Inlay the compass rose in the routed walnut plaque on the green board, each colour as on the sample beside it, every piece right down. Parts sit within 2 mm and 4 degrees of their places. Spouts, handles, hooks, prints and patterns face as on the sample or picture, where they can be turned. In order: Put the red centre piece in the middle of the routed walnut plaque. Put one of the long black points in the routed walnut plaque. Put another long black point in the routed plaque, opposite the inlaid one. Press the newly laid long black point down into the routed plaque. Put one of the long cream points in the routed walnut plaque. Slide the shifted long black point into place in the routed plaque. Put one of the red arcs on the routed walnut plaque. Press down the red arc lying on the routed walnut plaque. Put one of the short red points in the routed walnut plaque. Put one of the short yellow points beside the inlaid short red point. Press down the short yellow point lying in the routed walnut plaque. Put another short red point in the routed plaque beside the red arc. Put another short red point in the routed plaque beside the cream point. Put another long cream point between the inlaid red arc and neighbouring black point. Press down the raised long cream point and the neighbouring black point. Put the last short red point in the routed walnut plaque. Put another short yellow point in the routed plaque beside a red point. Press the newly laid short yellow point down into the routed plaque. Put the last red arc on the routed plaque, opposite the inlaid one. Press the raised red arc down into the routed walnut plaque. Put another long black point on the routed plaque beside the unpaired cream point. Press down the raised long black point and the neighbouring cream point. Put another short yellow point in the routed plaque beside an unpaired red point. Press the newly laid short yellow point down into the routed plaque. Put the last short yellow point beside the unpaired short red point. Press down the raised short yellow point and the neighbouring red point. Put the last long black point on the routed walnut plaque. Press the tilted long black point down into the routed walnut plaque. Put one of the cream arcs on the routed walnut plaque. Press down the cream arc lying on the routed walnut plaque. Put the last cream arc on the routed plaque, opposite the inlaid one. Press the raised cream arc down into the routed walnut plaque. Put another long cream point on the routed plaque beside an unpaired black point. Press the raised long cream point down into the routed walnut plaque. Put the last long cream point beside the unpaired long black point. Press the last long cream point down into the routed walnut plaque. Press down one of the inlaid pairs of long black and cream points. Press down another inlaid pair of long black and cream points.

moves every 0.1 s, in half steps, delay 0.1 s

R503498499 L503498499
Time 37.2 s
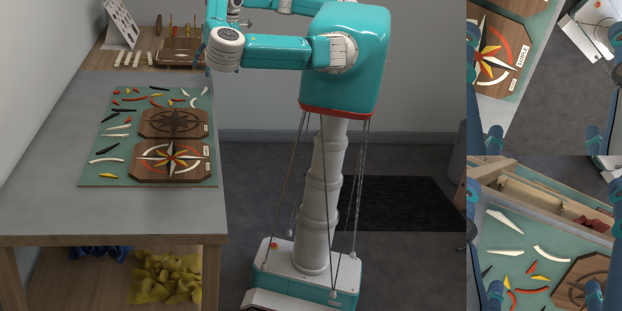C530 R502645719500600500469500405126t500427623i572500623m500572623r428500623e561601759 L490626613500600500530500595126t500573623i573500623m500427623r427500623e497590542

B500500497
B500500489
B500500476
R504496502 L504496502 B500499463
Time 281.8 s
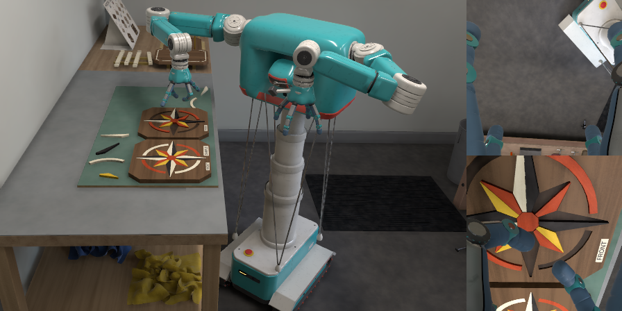C530 R457672646500600500577500436026t500480611i596500608m500519611r410500614e429618713 L553649559499600500418500558126t500573623i573500623m500427623r427500623e622616543

hold
hold
hold
hold
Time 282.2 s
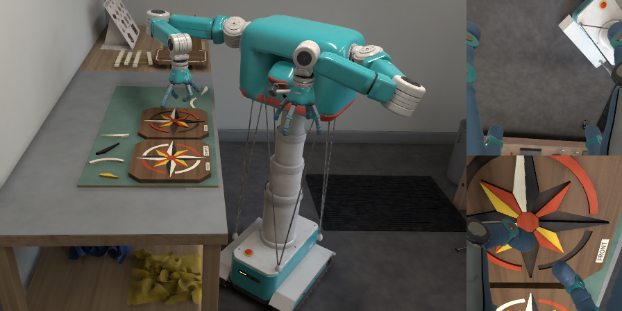C530 R457672646500600500577500436026t500480611i596500608m500519611r410500614e429619713 L553649559500600500418500558126t500573623i573500623m500427623r427500623e622617543

B500500506
B500500515
B500500528
R504498502 B500501539
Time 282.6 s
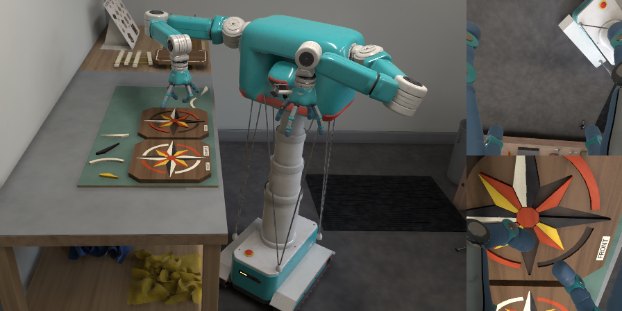C530 R457672643500600500578500438026t500480611i596500608m500519611r410500614e428619711 L556649559500600500417500556126t500573623i573500623m500427623r427500623e623617544

R503498499 L504498500 B500502548
B500504556
B500505564
B500507569
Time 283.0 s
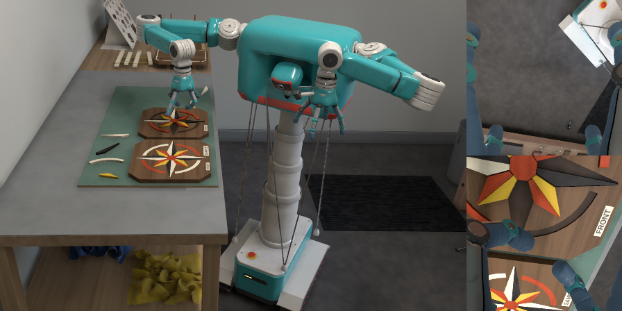C530 R462672627500600500587500450026t500480611i596500608m500519611r410500614e423619691 L572649559500600500409500542126t500573623i573500623m500427623r427500623e639617554

B500509572
R501498498 B500511574
B499514573
L502498501 B498516570
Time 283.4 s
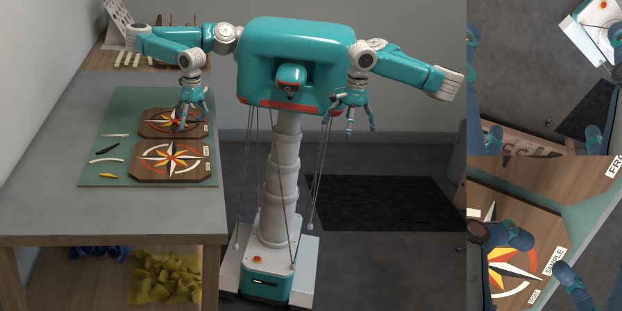C530 R472672603500600500596500472026t500480611i596500608m500519611r410500614e419619657 L596649562500600500402500520126t500573623i573500623m500427623r427500623e662617573

B498519566
B497522564
B497524559
B497526554
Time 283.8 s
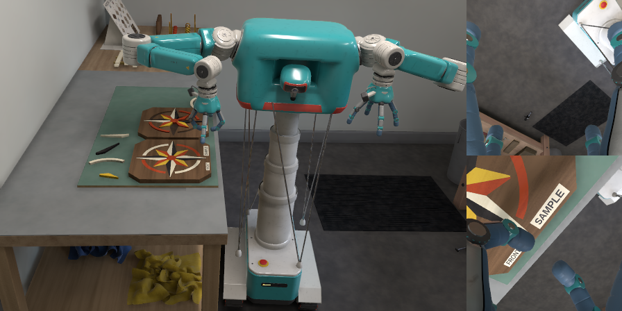C530 R486672584500600500600500493026t500480611i596500608m500519611r410500614e423619625 L616649570500600500400500499126t500573623i573500623m500427623r427500623e679617595

B497529545
B496531536
R499498502 B496532531
L498496504 B497533529
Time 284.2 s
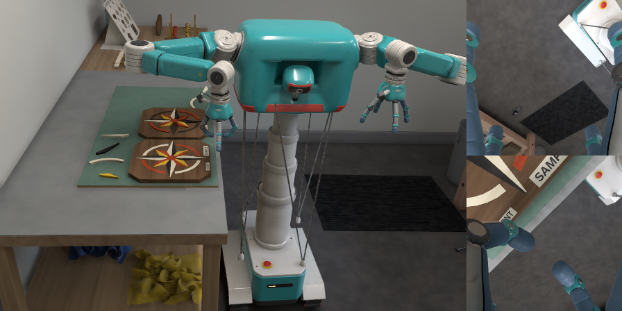C530 R495673575500600500600500504026t500480611i596500608m500519611r410500614e429619606 L625650575500600500401500488126t500573623i573500623m500427623r427500623e686617609

B499534519
B504535508
L497498501 B513535502
R500498500 B523536485
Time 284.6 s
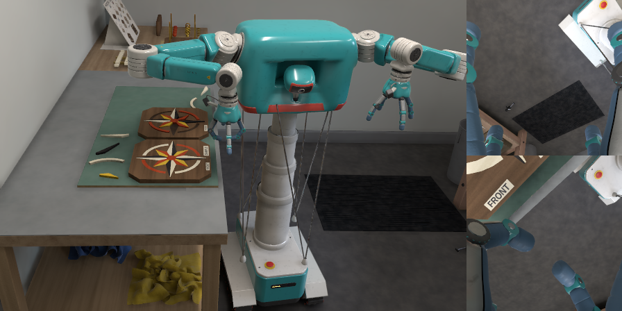C530 R502672569500600500599500512026t500480611i596500608m500519611r410500614e433619596 L632649580500600499402500480126t500573623i573500623m500427623r427500623e689617618

L499500493 B531535478
B539534478
B547533478
R502498501 B555533478
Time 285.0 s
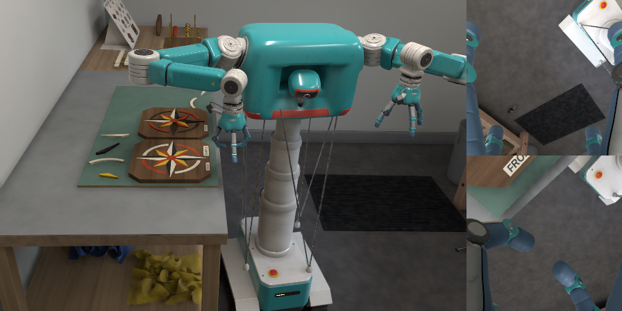C530 R505672555500600500599500512026t500480611i596500608m500519611r410500614e437619582 L635649567500600499402500480126t500573623i573500623m500427623r427500623e692617608

L499500497 B560531478
B565530478
B570529478
B571528478
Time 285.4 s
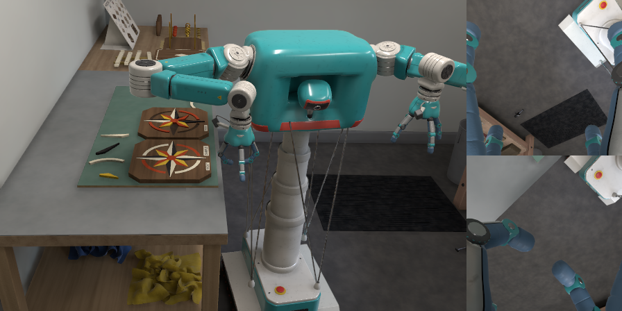C530 R510672530500600500599500512026t500480611i596500608m500519611r410500614e442619558 L640649541500600499402500480126t500573623i573500623m500427623r427500623e697617584

B573527478
B573526478
R499498502 B571525478
B568523477
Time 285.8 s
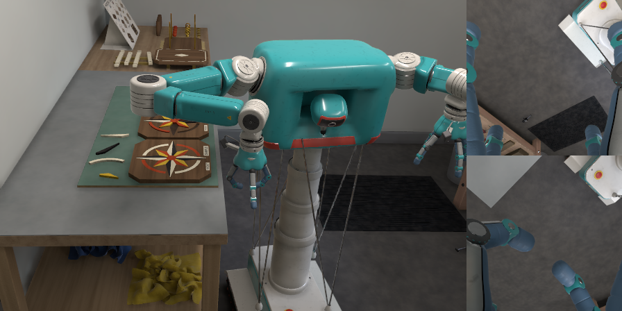C530 R517673500500600500599500513026t500480611i596500608m500519611r410500614e448619528 L647649511500600500402500479126t500573623i573500623m500427623r427500623e704617554

B565522477
B561521477
B555521477
B548520477
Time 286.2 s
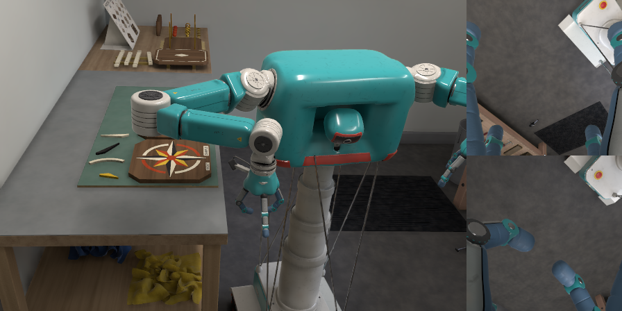C530 R523673474500600500599500513026t500480611i596500608m500519611r410500614e454619501 L652650485500600500402500479126t500573623i573500623m500427623r427500623e709617528

B541519477
R498496504 L498496504 B532519477
B524519477
B516518477
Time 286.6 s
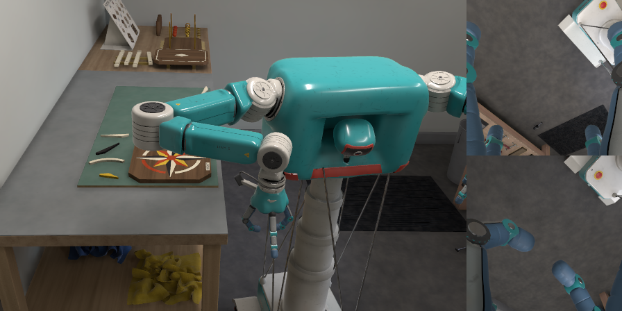C530 R526673459500600500599500513026t500480611i596500608m500519611r410500614e457619485 L656649470500600500402500479126t500573623i573500623m500427623r427500623e713617511

B507518476
B503518476
B502516485
B501516480
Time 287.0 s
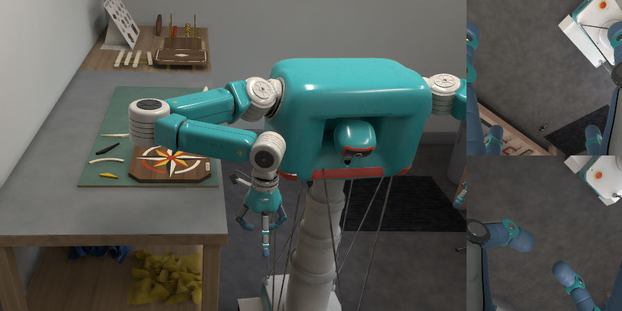C530 R522672460500600500600500508026t500480611i596500608m500519611r410500614e455619488 L652649465500600499401500484126t500573623i573500623m500427623r427500623e712617502

B501515470
B502514466
B501513458
R500498500 B501512448
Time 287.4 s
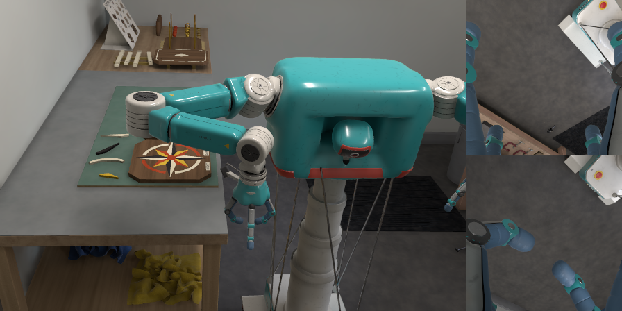C530 R514672467500600500600500498026t500480611i596500608m500519611r410500614e451619498 L644649459500600499400500494126t500573623i573500623m500427623r427500623e708617492

L497498501 B501510445
L498498499 B501508438
R499498502 B501507432
B501505428
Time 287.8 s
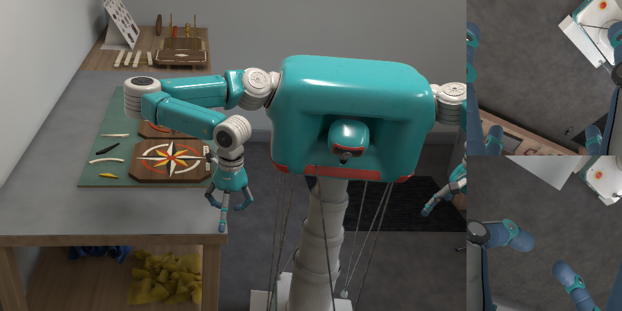C530 R501672482500600500598500480026t500480611i596500608m500519611r410500614e445619523 L628649451500600500401500512126t500573623i573500623m500427623r427500623e697617472

B501502425
R500498500500502500500 B501500421
L498498499 B501497420
B501495419
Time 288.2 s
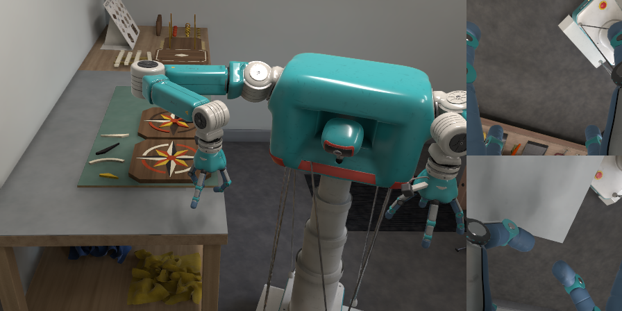C530 R489673503500600500591500458026t500480611i596500608m500519611r410500614e444619555 L605649444500600500406500534126t500573623i573500623m500427623r427500623e678617450

B501492419
B501490420
L499498502 B501487423
B501485428
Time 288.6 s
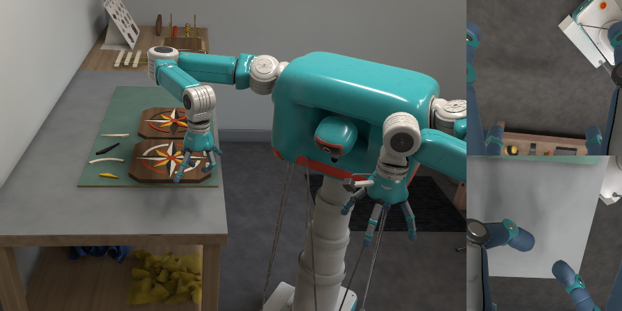C530 R481673528500600500577500437026t500480611i596500608m500519611r410500614e450619590 L579649442500600500417500556126t500573623i573500623m500427623r427500623e651617430

B501482432
B502480435
B502478441
R498498499 B502475449
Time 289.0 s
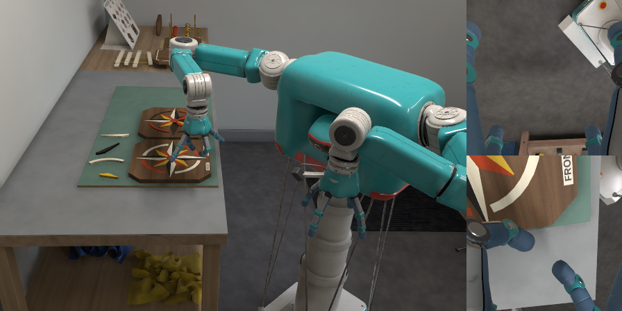C530 R479673551500600500562500421026t500480611i596500608m500519611r410500614e463619619 L555649446499600500432500573126t500573623i573500623m500427623r427500623e622617418

B501473457
B500472464
B500470467
B500469470
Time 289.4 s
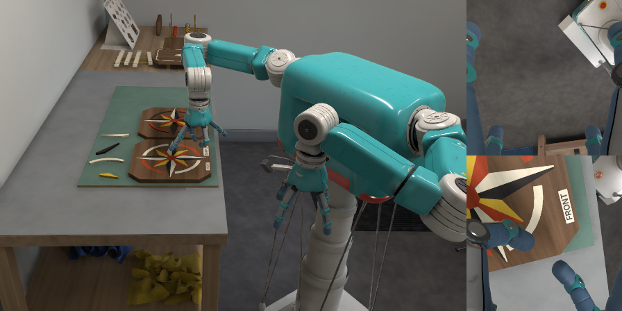C530 R479673564500600500551500414026t500480611i596500608m500519611r410500614e474619635 L541649450500600500442500581126t500573623i573500623m500427623r427500623e603617413

B499468481
R501498498500498500500 L503498499 B499467490
hold
hold
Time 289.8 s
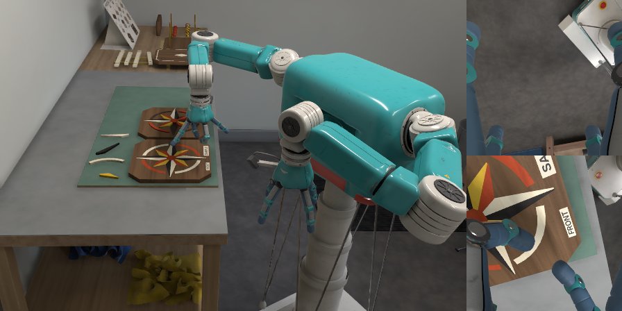C530 R480673570500600500546500411026t500480611i596500608m500519611r410500614e480619642 L535649452500600500447500585126t500573623i573500623m500427623r427500623e593617412

R500498500
L501498498
hold
hold
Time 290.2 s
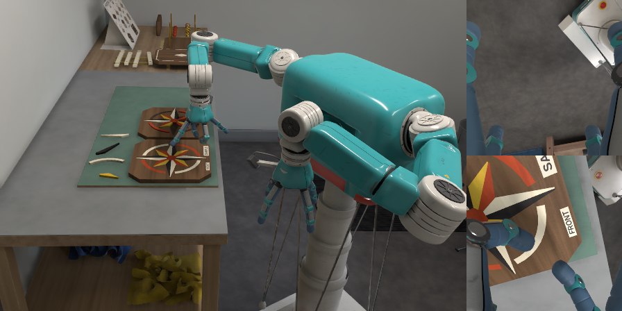C530 R479673569500600500546500411026t500480611i596500608m500519611r410500614e479619642 L536649452500600500446500584126t500573623i573500623m500427623r427500623e593617411

hold
hold
R488500496500504500500t500504500m500497500r494500495 B500500500
R474504494500508500500t500505497i498500501m500493496
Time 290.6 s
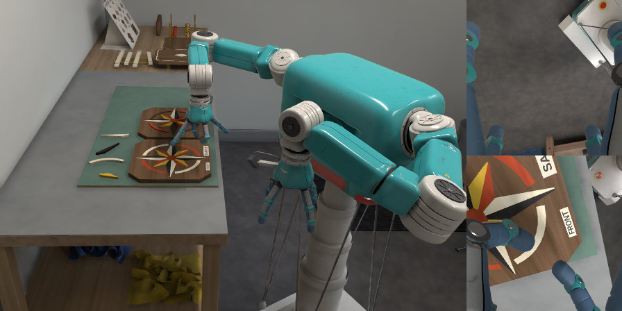C530 R479673569500600500546500411026t500480611i596500608m500519611r410500614e479619642 L536649452499600500446500584126t500573623i573500623m500427623r427500623e593617411

R453508487501512498500t500503500i499500500m500497500r494500495
R439510487501518498500t500505497i498500501m500492496r498500498 L500496504
R423514484500524500500t500500501i502500499m500501502r498500498
R407518476500528500500
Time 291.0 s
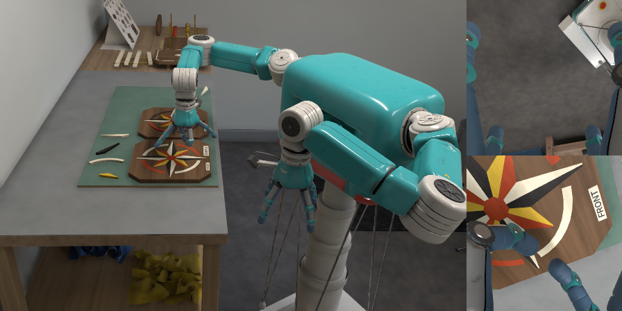C530 R467675566501600501536500407014t500485610i594500609m500513609r405500610e477621638 L536649452499600500446500584126t500573623i573500623m500427623r427500623e593617411

R400518472501528498500
R400518472501528498500
R402518473500528500500 L504498500
R403516471500526500500 L505498498
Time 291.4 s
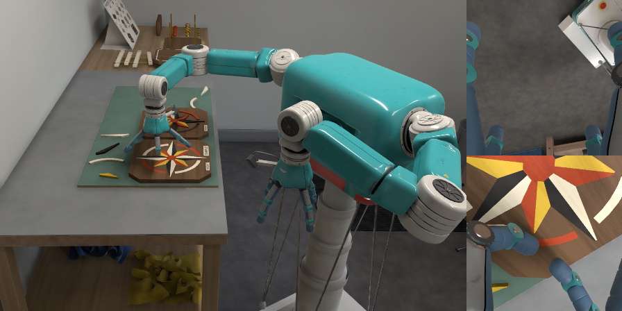C530 R445680560504600501514500401018t500484611i597500608m500516611r404500608e473627628 L535649452500600500446500584126t500573623i573500623m500427623r427500623e592617412

R401516470500526500500
R402518473500528500500
R412514479500526500500
R427510481500520500500 L504496502
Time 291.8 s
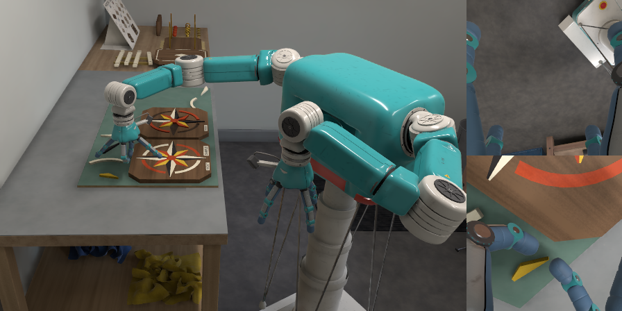C530 R424684554506600500494500400018t500484611i597500608m500516611r404500608e469630610 L535649452499600500447500585126t500573623i573500623m500427623r427500623e593617411

R443508485499516502500
R461510489499512502500
R477512497
R489512499501502503500
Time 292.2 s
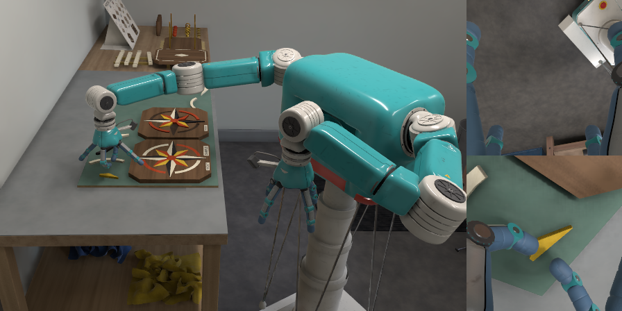C530 R413687550507600499483500401018t500484611i597500608m500516611r404500608e469631593 L536649452499600500447500584126t500573623i573500623m500427623r427500623e593617411

R497506501501502503500
hold
hold
hold
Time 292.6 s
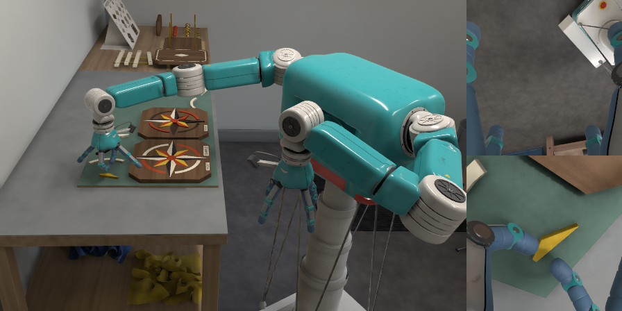C530 R412689550505600499482500402018t500484611i597500608m500516611r404500608e470631590 L536649452500600500447500584126t500573623i573500623m500427623r427500623e593617411

hold
hold
R501496498
hold
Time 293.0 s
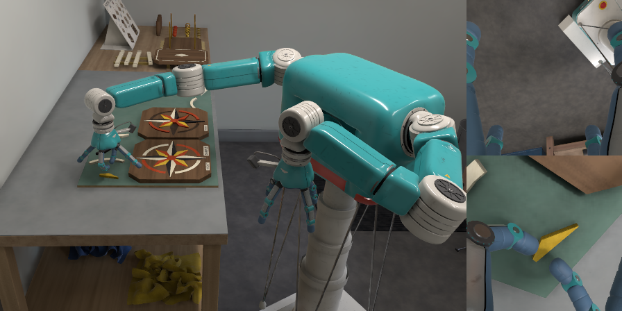C530 R412689550505600499482500402018t500484611i597500608m500516611r404500608e470631590 L536649452500600500446500584126t500573623i573500623m500427623r427500623e593617411

hold
hold
R497502496
R494508490498498499500
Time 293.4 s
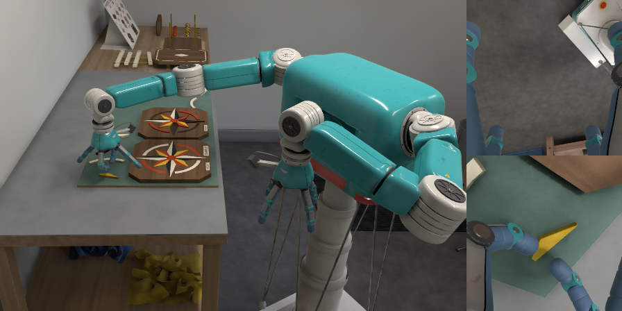C530 R412689550505600499482500402018t500484611i597500608m500516611r404500608e470631590 L536649452500600500447500584126t500573623i573500623m500427623r427500623e593617411

R496512491
R499512497
R500512500
R502514501
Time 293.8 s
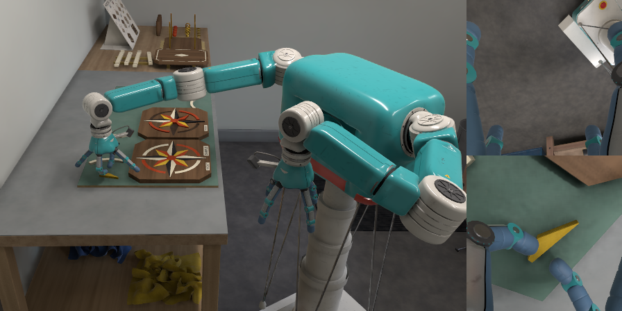C530 R411692548506600498483499401018t500484611i597500608m500516611r404500608e471632584 L536649452500600500447500584126t500573623i573500623m500427623r427500623e593617411

R502512501
R501510503
R502508501
R503506499
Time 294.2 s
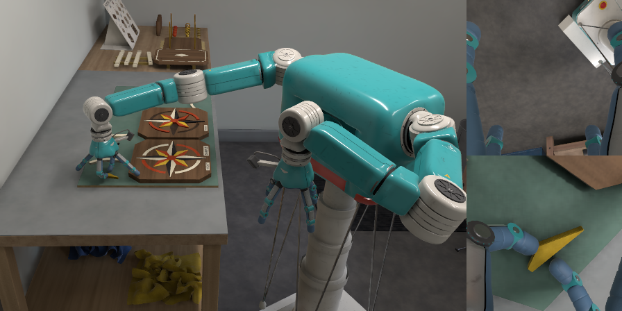C530 R411695549506600498483499401018t500484611i597500608m500516611r404500608e472633582 L536649452500600500447500584126t500573623i573500623m500427623r427500623e593617411

R502502501i501500499
hold
hold
Rt500504500i498500502m500496500
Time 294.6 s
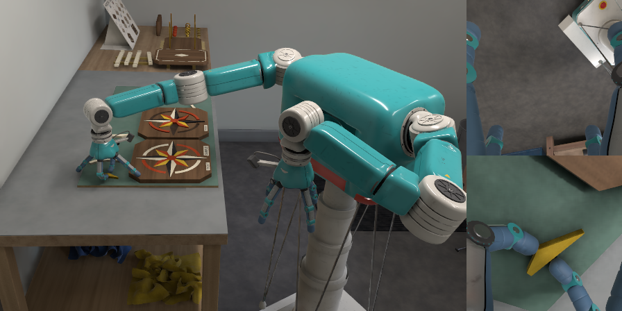C530 R411696548506600498483499401018t500484611i598500607m500516611r404500608e472633581 L536649452500600500447500584126t500573623i573500623m500427623r427500623e593617411

Rt500505500m500495500
Rm500495500
Rt500504500m500495500
Rt500501499m500497498r501500501
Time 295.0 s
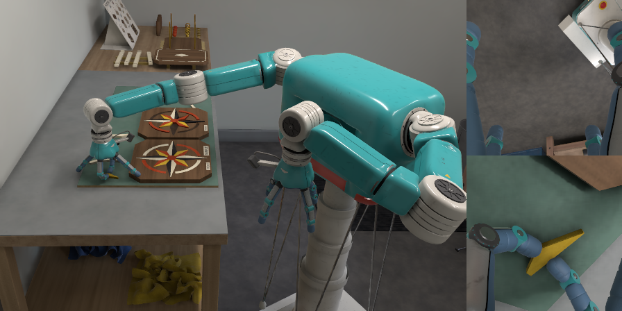C530 R411696548506600498483499401012t500488611i598500607m500513612r404500608e472633581 L536649452499600500447500584126t500573623i573500623m500427623r427500623e593617411

Rt500501498i496500504m500496496r505500504
R500500500i495500505
Rt500502498i494500505m500497497r505500504
Ri494500505m500497498r505500504
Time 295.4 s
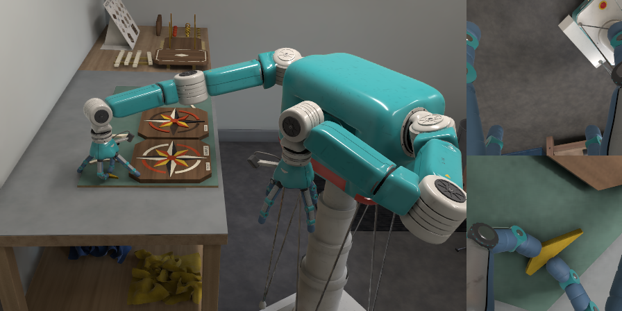C530 R411696548506600498483499401012t500487611i597500608m500512611r408500611e472633581 L536649452499600500446500584126t500573623i573500623m500427623r427500623e593617411

hold
Ri495500504r505500504
R500500500
R500492500
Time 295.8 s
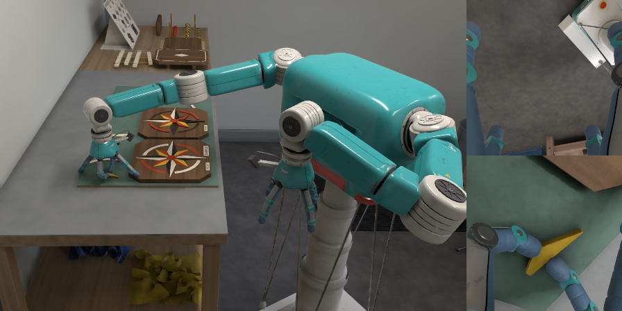C530 R411696548507600498483499401012t500487611i594500611m500512611r409500613e472633580 L536649452499600500446500584126t500573623i573500623m500427623r427500623e593617411

R499482502r503500502
R503472508501498503500
R509464518499496502500
R518464540499490502500r501500501e486488591
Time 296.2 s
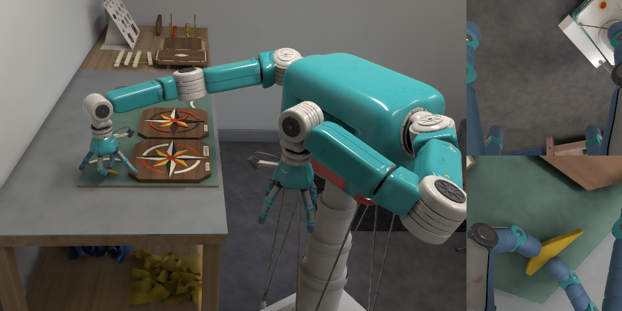C530 R411692549506600499484500401012t500487611i587500616m500512611r413500616e471632585 L536649451500600500446500584126t500573623i573500623m500427623r427500623e593617411

R527468558499484502500
R539480578500478500500
R546490588498474499500m500498499r499500499
R546494592498474499500r497500498
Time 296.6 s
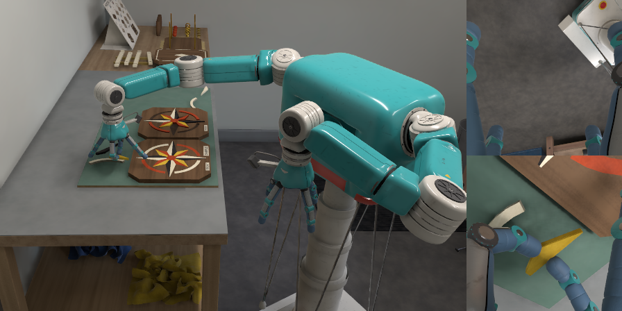C530 R417687564505600499498500400012t500487611i587500616m500512611r413500616e469630608 L536649452500600500446500584126t500573623i573500623m500427623r427500623e593617411

R546496595499474502500
R547498593497472501500m500497499r499500499
R546498595498472499500r499500499
R544496596500474500500
